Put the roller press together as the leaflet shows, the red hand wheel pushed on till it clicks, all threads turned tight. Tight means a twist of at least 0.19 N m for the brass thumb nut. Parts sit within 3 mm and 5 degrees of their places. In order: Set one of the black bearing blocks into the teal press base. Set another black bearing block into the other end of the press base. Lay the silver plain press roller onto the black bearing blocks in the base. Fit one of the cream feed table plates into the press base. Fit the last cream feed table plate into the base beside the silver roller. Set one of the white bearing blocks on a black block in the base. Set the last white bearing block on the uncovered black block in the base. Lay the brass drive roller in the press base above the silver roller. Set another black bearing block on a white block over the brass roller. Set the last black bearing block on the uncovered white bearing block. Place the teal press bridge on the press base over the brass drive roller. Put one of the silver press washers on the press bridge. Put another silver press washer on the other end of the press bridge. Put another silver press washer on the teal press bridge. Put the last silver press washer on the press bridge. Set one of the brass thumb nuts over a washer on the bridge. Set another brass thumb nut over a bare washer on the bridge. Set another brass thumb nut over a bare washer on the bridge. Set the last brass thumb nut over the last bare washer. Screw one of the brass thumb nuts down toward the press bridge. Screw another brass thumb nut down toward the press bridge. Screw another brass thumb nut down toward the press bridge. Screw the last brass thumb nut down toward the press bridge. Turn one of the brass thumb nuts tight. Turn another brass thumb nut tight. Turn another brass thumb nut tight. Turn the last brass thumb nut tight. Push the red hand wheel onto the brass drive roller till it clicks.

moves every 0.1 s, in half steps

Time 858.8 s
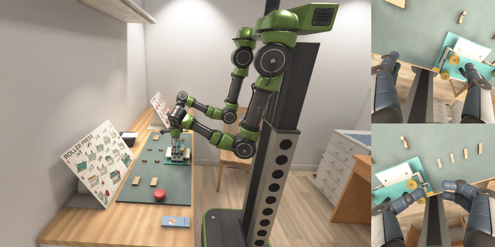C522 R490629532500600501528500596035t500474632i512525634m488525634e578599540 L488629473500600500480500598126t500575645i512426646m488426646e571599432

Rt500456514i500540514m500540514
Rt500462506i500536507m500536507
hold
Rt500490498i500513498m500513498
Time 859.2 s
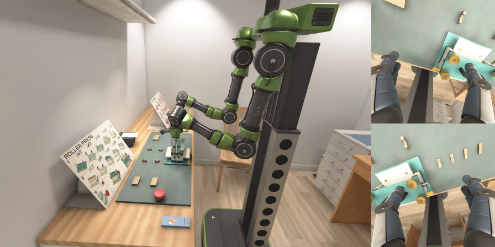C522 R490629532500600501528500596122t500429646i512568648m488568648e578599540 L488629473500600500480500598126t500575645i512426646m488426646e571599432

hold
hold
R502508492t500505500i500496500m500496500 L500510504t500495500i500505500m500505500
R500518486498500498500t500509500i500491500m500491500 L496520510t500491500i500510500m500510500
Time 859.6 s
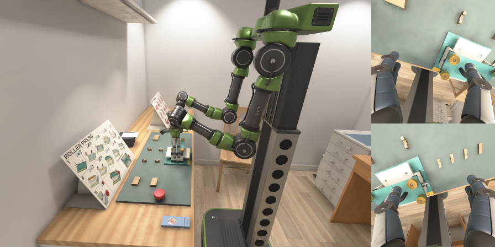C522 R490630532500600501528500596126t500426646i512573647m488573647e578599540 L488629473500600500480500598126t500574646i512427647m488427647e571599432

R497526482t500504501i500499501m500498501 L496526514t500496501i500502501m500502501
R497528482t500505502i500497501m500496501 L496528516t500495501i500504501m500504501
R497526482t500505500i500495500m500495500 L496526516t500495500i500506500m500505500
R497524482t500510499i500490499m500490499 L496522516t500490499i500510499m500510499
